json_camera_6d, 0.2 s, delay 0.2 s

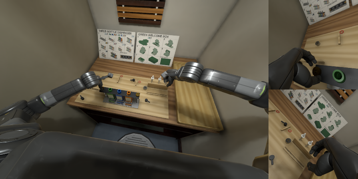R 217 -44 593, 0 57 82, -6 -82 57, 24, tips 14 28 124, 24 66 125, 6 67 125, -10 41 66, -22 39 59. L -246 -18 665, 0 57 82, 40 75 -53, 37, tips 17 -19 125, 24 -71 125, 6 -71 126, -10 -40 66, -21 -40 59. Base. Camera 690, 0 -57 -82
{"right": {"position": [0.217, -0.044, 0.593], "rotation": [-0.998, 0.049, -0.029, -0.057, -0.821, 0.568], "gripper": 0.024, "thumb": [0.014, 0.028, 0.124], "index": [0.024, 0.066, 0.125], "middle": [0.006, 0.067, 0.125], "ring": [-0.010, 0.041, 0.066], "little": [-0.022, 0.039, 0.059]}, "left": {"position": [-0.246, -0.018, 0.665], "rotation": [0.915, -0.330, 0.231, 0.403, 0.750, -0.525], "gripper": 0.037, "thumb": [0.017, -0.019, 0.125], "index": [0.024, -0.071, 0.125], "middle": [0.006, -0.071, 0.126], "ring": [-0.010, -0.040, 0.066], "little": [-0.021, -0.040, 0.059]}, "base": [0.000, 0.000, 0.000]}

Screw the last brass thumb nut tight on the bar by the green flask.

{"right": {"position": [0.214, -0.044, 0.591], "rotation": [-0.998, 0.050, -0.028, -0.057, -0.822, 0.567], "gripper": 0.024, "thumb": [0.014, 0.028, 0.124], "index": [0.024, 0.066, 0.125], "middle": [0.006, 0.067, 0.125], "ring": [-0.010, 0.041, 0.066], "little": [-0.021, 0.039, 0.059]}, "left": {"position": [-0.228, -0.004, 0.654], "rotation": [0.915, -0.332, 0.229, 0.403, 0.751, -0.522], "gripper": 0.033, "thumb": [0.015, -0.023, 0.124], "index": [0.023, -0.070, 0.125], "middle": [0.006, -0.071, 0.125], "ring": [-0.010, -0.040, 0.066], "little": [-0.021, -0.039, 0.060]}, "base": [0.000, 0.000, 0.000]}
